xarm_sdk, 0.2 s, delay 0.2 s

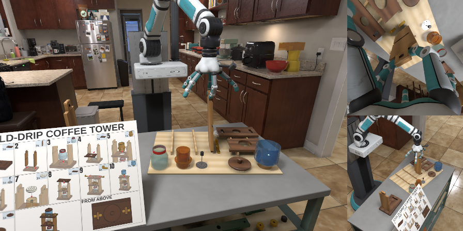R 622 171 276, 0 0 -100, -23 -97 0, 158, tips 0 -118 127, 25 -9 148, 69 95 129, -69 95 129, -25 -9 148. Base. Camera 1380 -133 502, -91 19 -37, 21 98 -2
arm.set_servo_cartesian([622.3, 170.6, 276.5, 179.8, -0.1, -13.3])
arm.set_gripper_position(850)
arm.move_thumb(0.0, -118.4, 126.6)
arm.move_index(25.4, -9.2, 148.0)
arm.move_middle(68.9, 94.8, 129.3)
arm.move_ring(-68.6, 95.0, 129.3)
arm.move_little(-25.3, -9.3, 148.0)
base.move(0.0, 0.0, 0.0)

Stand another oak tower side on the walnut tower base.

arm.set_servo_cartesian([621.7, 170.9, 287.8, 179.9, 0.0, -13.3])
arm.move_index(10.5, -8.6, 141.9)
arm.move_middle(68.4, 94.5, 129.7)
arm.move_ring(-68.8, 95.2, 129.0)
arm.move_little(-11.1, -8.0, 142.0)
